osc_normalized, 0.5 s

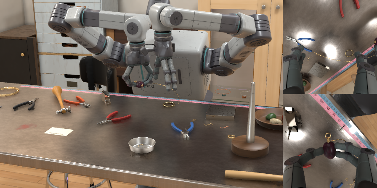R 469 -4 72, -2 3 -100, -71 71 3, 23, tips 0 -22 130, 12 18 131, -12 19 131. L 592 132 139, 0 0 -100, -77 -63 0, 126, tips 0 75 145, 12 -74 147, -12 -74 147. Camera 2113 617 617, -89 -33 -31, -34 94 -3

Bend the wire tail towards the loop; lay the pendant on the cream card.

[0.236, -0.117, 0.121, -0.001, 0.006, -0.433, 0.87, 0.000, 0.000, 0.000, 0.000, 0.000, 0.000, 0.000, 0.000, 0.000, 0.051, -0.097, -0.027, 0.001, 0.003, -0.013, -1.00, 0.000, 0.000, 0.000, 0.000, 0.000, 0.000, 0.000, 0.000, 0.000]
